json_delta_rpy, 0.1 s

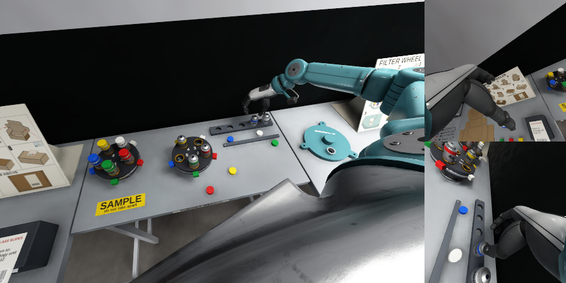R 455 -458 95, 1 0 -100, 76 65 1, 40, tips 15 19 124, 24 74 125, 7 74 125. L 446 351 529, 0 0 -100, -100 0 0, 96, tips 15 12 123, 21 -106 124, 4 -106 125. Base. Head -31 54. Camera 104 -38 589, 51 -31 -81, -52 -85 0

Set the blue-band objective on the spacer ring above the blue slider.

{"right": {"position": {"x": -1.3, "y": -3.8, "z": -2.8}}}
